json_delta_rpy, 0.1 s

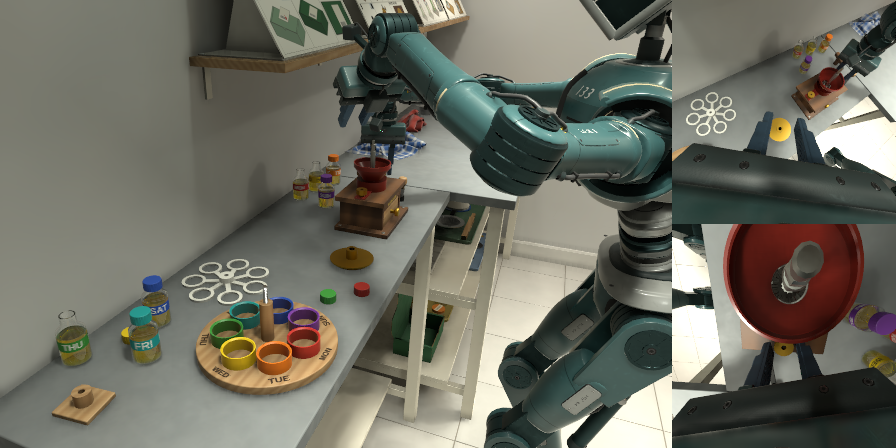R 558 -134 114, -1 4 -100, 95 31 1, 31. L 507 213 326, 47 -47 -75, -70 -71 0, 31. Base. Camera 167 1106 547, 35 -84 -42, -92 -39 1

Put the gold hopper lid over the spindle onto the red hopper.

{"right": {"position": {"x": 0.0, "y": 0.1, "z": 4.0}, "grip": 0.36}, "left": {"position": {"x": -0.6, "y": -1.0, "z": -5.5}, "rotation": {"roll": 0.0, "pitch": 0.2, "yaw": 0.5}}}
